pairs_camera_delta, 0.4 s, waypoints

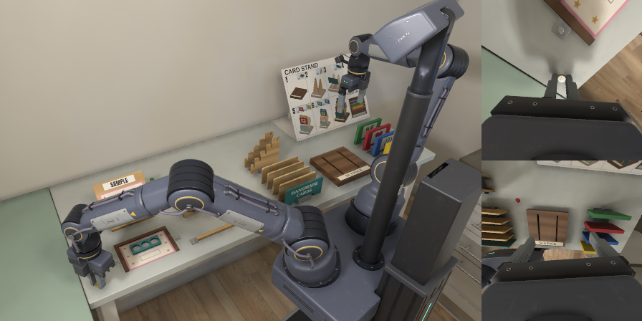R 402 -205 1488, -2 81 59, 76 -37 54, 110. L -385 327 1095, -2 81 59, 91 27 -33, 16. Base. Camera 932, 2 -81 -59

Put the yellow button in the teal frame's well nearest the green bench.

R: position x=+0 y=+0 z=+0 rotation rx=+0.1 ry=+0.0 rz=+0.0 | L: position x=+9 y=-30 z=-3 rotation rx=+0.3 ry=-3.9 rz=-2.8 grip=-3 | base forward=+0 left=+0 turn_left=+0.0
